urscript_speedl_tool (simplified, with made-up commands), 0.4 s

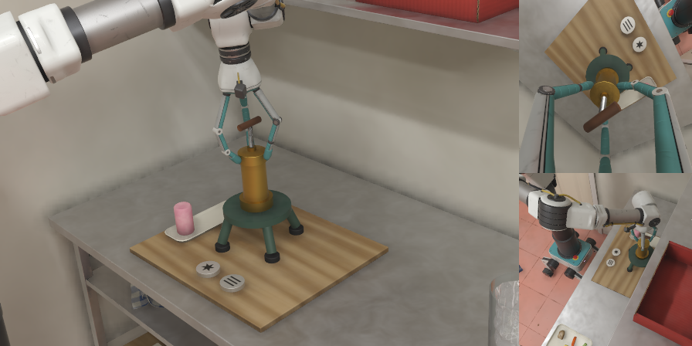R -67 655 1433, 6 100 4, -89 4 45, 53, tips 0 -33 199, 26 17 199, -31 17 200. Camera 873, -3 44 90, 100 8 0

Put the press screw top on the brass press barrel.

speedl(in_tool([-0.003, 0.005, -0.001, 0.00, -0.01, 1.52]), a=5)
rq_move(199)
set_thumb([0.000, 0.000, 0.000])
set_index([0.002, -0.002, 0.000])
set_middle([0.000, 0.000, 0.000])
